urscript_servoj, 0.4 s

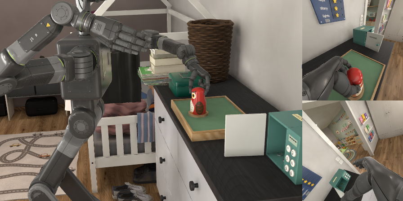R joints 87 129 -41 122 106 -59 93, 262 -480 491, 79 48 -37, 49 -87 -8, 96, tips 15 -12 123, 21 106 124, 4 106 125, -13 107 122, -28 104 102. L joints 84 52 -91 107 88 -37 44, 466 84 145, -20 -52 -83, -93 36 -1, 33, tips 15 -14 124, 14 -80 125, 6 -45 63, -10 -43 56, -22 -42 51. Torso joints 365. Camera 386 -1653 675, -7 95 -31, 100 7 -3
servoj([1.5223, 2.2469, -0.7154, 2.1342, 1.8548, -1.0234, 1.6243]) # right
rq_move(0) # right
set_thumb([0.015, -0.012, 0.123]) # right
set_index([0.021, 0.106, 0.124]) # right
set_middle([0.004, 0.106, 0.125]) # right
set_ring([-0.013, 0.107, 0.122]) # right
set_little([-0.028, 0.104, 0.102]) # right
servoj([1.4705, 0.9159, -1.5883, 1.8744, 1.5295, -0.6463, 0.7684]) # left
rq_move(167) # left
set_thumb([0.015, -0.014, 0.124]) # left
set_index([0.014, -0.080, 0.125]) # left
set_middle([0.006, -0.045, 0.063]) # left
set_ring([-0.010, -0.043, 0.056]) # left
set_little([-0.022, -0.042, 0.051]) # left
set_torso([0.365])

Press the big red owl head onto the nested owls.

servoj([1.5156, 2.2414, -0.7131, 2.1320, 1.8501, -1.0221, 1.6284]) # right
servoj([1.4343, 0.9056, -1.6049, 1.8589, 1.4950, -0.6198, 0.7660]) # left
rq_move(206) # left
set_thumb([0.019, -0.057, 0.109]) # left
set_index([0.021, -0.036, 0.109]) # left
set_middle([0.007, -0.045, 0.063]) # left
set_ring([-0.010, -0.044, 0.056]) # left
